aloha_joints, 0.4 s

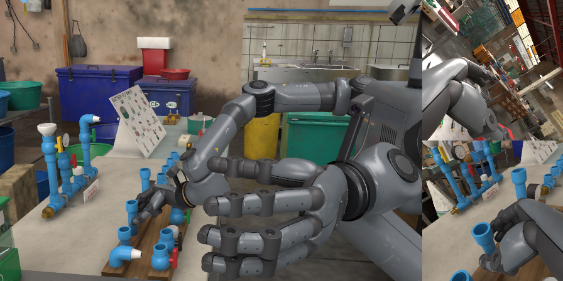R joints 87 26 -91 75 -147 84 -8, 694 -9 37, 76 22 -61, 28 -96 0, 31, tips 17 22 124, 26 70 125, 6 71 124, -13 41 67. L joints -9 40 23 135 -13 -59 140, 495 503 344, 100 0 7, 0 -100 1, 96, tips 17 13 122, 29 -106 123, 6 -107 125, -18 -107 121. Torso joints 550. Base. Camera 500 805 479, 1 -96 -29, -100 -2 2
[-0.156, 0.691, 0.393, 2.352, -0.231, -1.028, 2.442, 1.00, 0.017, 0.013, 0.122, 0.029, -0.106, 0.123, 0.006, -0.107, 0.125, -0.018, -0.107, 0.121, 1.510, 0.447, -1.588, 1.314, -2.573, 1.463, -0.135, 0.33, 0.017, 0.022, 0.124, 0.026, 0.070, 0.125, 0.006, 0.071, 0.124, -0.013, 0.041, 0.067, 0.550, 0.000, 0.000, 0.000]

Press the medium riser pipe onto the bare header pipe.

[-0.152, 0.690, 0.395, 2.352, -0.226, -1.031, 2.436, 1.00, 0.017, 0.013, 0.122, 0.029, -0.106, 0.124, 0.006, -0.107, 0.125, -0.018, -0.107, 0.121, 1.518, 0.443, -1.599, 1.305, -2.564, 1.454, -0.131, 0.20, 0.017, 0.029, 0.124, 0.024, 0.062, 0.125, 0.006, 0.064, 0.124, -0.013, 0.041, 0.067, 0.548, 0.000, 0.000, 0.000]
